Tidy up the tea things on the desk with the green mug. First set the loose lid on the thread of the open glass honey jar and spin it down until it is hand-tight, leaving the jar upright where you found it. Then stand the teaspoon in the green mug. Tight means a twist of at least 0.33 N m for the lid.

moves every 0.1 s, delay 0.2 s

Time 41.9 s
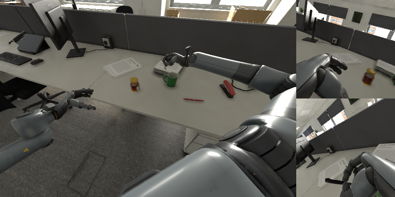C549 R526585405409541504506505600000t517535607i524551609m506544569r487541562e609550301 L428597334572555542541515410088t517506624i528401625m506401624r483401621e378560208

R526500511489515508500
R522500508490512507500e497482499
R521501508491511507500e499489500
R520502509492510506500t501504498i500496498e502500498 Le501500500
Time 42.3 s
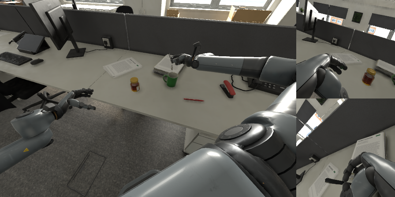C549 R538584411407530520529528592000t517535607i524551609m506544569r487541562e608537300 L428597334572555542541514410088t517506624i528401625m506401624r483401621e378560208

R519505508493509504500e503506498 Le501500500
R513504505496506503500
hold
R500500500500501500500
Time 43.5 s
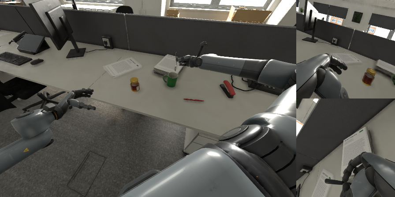C549 R547587417406517530535549580000t517535607i524551609m506544569r487541562e609541299 L428597334572555542541514410088t517506624i528401625m506401624r483401621e378561208

R507534498496500506500
R506534496
R505531495
R505525496
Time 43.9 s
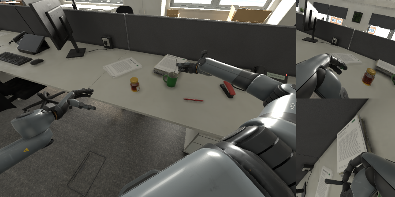C549 R549599417404506528526560576000t517535607i524551609m506544569r487541562e609558299 L428597334572555542541514410088t517506624i528401625m506401624r483401621e377560208

R504520497
R502513498
R501506499
hold
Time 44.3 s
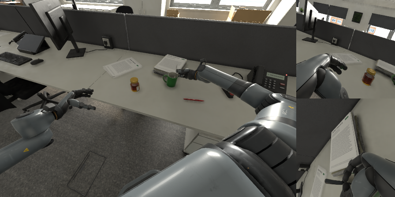C549 R551609416404506529526559576000t517535607i524551609m506544569r487541562e608567298 L428597334572555542541515410088t517506624i528401625m506401624r483401621e377561208

hold
R500500499503500500500
R500502499507500500500
R500504499509500500500
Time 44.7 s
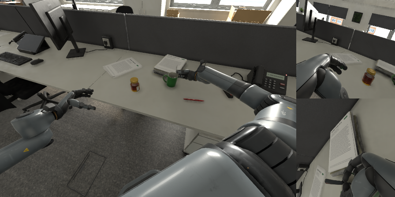C549 R552610416404506529526559576000t517535607i524551609m506544569r487541562e608568298 L428597334572555542541515410088t517506624i528401625m506401624r483401621e378561208

R501505499508500500500
R501505498506500500500
hold
hold
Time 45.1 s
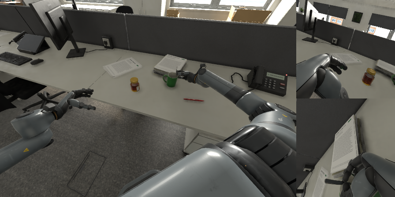C549 R552611415404502529527549583000t517535607i524551609m506544569r487541562e607575295 L428597334572555542541514410088t517506624i528401625m506401624r483401621e378561208

hold
Rt501503499i500497499
R500499500t500501499i500499499
Rt500499500i500501500
hold
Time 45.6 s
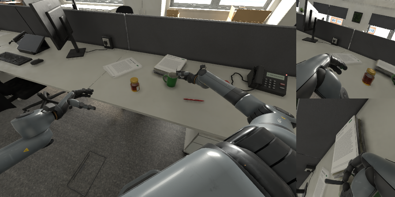C549 R552612415404502529527548584000t517535607i524551609m506544569r487541562e606577294 L428597334572555542541515410088t517506624i528401625m506401624r483401621e378561208

Rt500498500i500502500
R500498500t500497500i500503500
R500488500t500495500i500506500
R500476499t500491500i501513500m500500503r500499502
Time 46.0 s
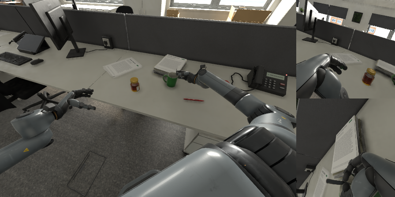C549 R552612415404502529527548584000t517534607i524552609m506544569r487541562e606577294 L428597334572555542541514410088t517506624i528401625m506401624r483401621e378561208

R501464496501499498500t501486500i502517500m500500504r500499504
R501457490503498496500t500483504i502519500m500500504e515461495
R500460478505496493500t500484508i501517505m500500503r500500503e517459486
R499467468506494490500t500490505e517463477
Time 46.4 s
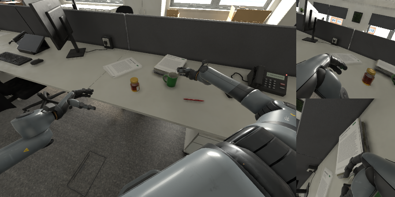C549 R552602414404503529527547584012t517525607i526564609m506544572r487540563e610569293 L428597334572555542541514410088t517506624i528401625m506401624r483401621e378561208

R498472462507493488500t500496501e516469471
R498474459508492488500e514476468
R498476460508492488500e512482466 Le500499500
R499478463508493488500
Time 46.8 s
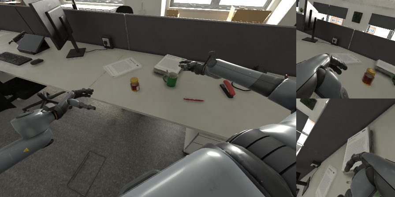C549 R552587401404515523527536590035t517511613i527581613m506544574r487540566e617551285 L428597334572555542541514410088t517506624i528401625m506401624r483401621e378560208

R500482471507494490500
R501487479505495494500e506512478
R502493489502497497500e503514486
Re501506496
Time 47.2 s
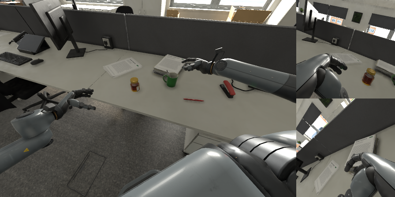C549 R551578386406529516522521595035t517511612i527581614m506544574r487540566e622544272 L428597334572555542541515410088t517506624i528401625m506401624r483401621e378560208

R501500500500500500500
R500499500
hold
hold
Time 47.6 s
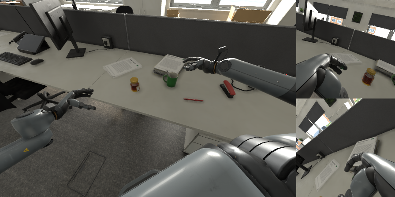C549 R552577383406532514521518596035t517511612i527581614m506544574r487540566e622547268 L428597334572555542541515410088t517506624i528401625m506401624r483401621e378560208

hold
hold
hold
hold
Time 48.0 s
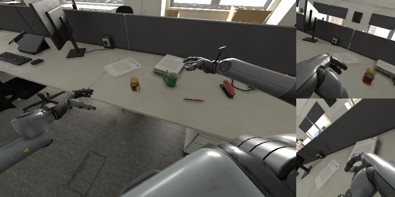C549 R552576383406532514521518596035t517511612i527581614m506544574r487540566e623547268 L428597334572555542541515410088t517506624i528401625m506401624r483401621e378560208

hold
hold
hold
hold
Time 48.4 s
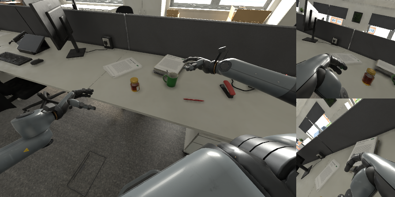C549 R552576383406532514521518596035t517511612i527581614m506544574r487540566e623547268 L428597334572555542541515410088t517506624i528401625m506401624r483401621e378560208

done
